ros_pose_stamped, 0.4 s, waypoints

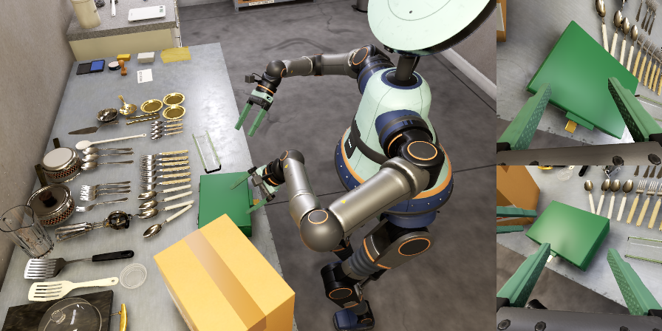R 468 -135 221, 51 59 -63, 52 -79 -32, 80. L 480 102 138, 66 -7 -75, 52 -68 52, 80. Camera 414 838 1018, 4 -71 -71, -100 0 -5
right_pose: {position: {x: 0.4677, y: -0.1346, z: 0.2208}, orientation: {x: -0.882, y: -0.195, z: -0.344, w: 0.257}}
right_gripper: {position: 0.0800}
left_pose: {position: {x: 0.4798, y: 0.1023, z: 0.1377}, orientation: {x: 0.862, y: 0.363, z: 0.310, w: 0.173}}
left_gripper: {position: 0.0800}

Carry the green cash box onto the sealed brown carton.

right_pose: {position: {x: 0.5061, y: -0.0900, z: 0.1361}, orientation: {x: -0.902, y: -0.128, z: -0.331, w: 0.245}}
left_pose: {position: {x: 0.5249, y: 0.1251, z: 0.1218}, orientation: {x: 0.932, y: 0.230, z: 0.227, w: 0.164}}
